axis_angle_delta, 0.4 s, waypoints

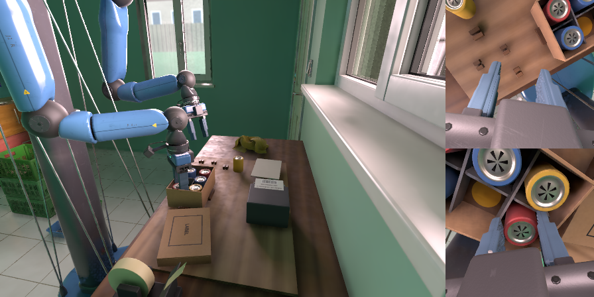R 369 -52 875, 0 0 -100, 64 -76 0, 42. L 369 172 970, 26 -22 -94, -65 -76 0, 46. Base. Camera 643 -684 1282, -19 90 -38, 98 20 -1

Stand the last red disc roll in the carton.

right position: 0.0 0.0 0.0; rotation: 0.79 0.56 0.23 0.1; gripper: 5.7
left position: 0.0 0.0 0.0
base: 0.0 0.0 0.0
